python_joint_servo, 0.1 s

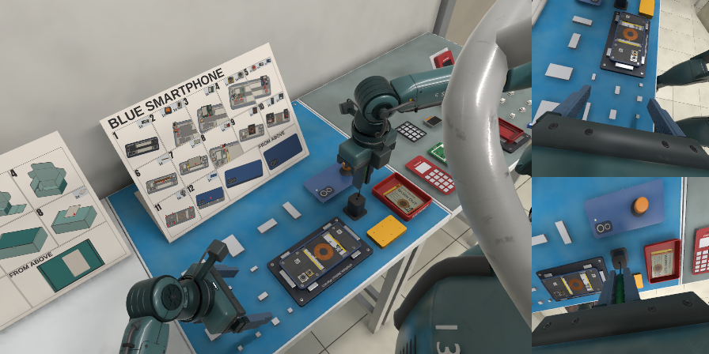R joints 63 73 -76 121 -102 84 -118, 364 -316 912, 0 0 -100, -26 -97 0, 12. L joints 46 31 -63 97 85 -69 -55, 403 9 867, -16 -62 -76, -97 26 0, 100. Torso joints 425. Base. Camera 151 191 1525, 46 -48 -75, -77 -64 -7
right.servo_j([1.101, 1.282, -1.322, 2.112, -1.789, 1.468, -2.056])
right.gripper.move(0.012)
left.servo_j([0.795, 0.548, -1.093, 1.695, 1.488, -1.208, -0.953])
left.gripper.move(0.100)
torso.move(0.425)
base.move(0.000, 0.000, 0.000)

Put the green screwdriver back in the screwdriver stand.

right.servo_j([1.101, 1.282, -1.321, 2.114, -1.788, 1.468, -2.054])
right.gripper.move(0.000)
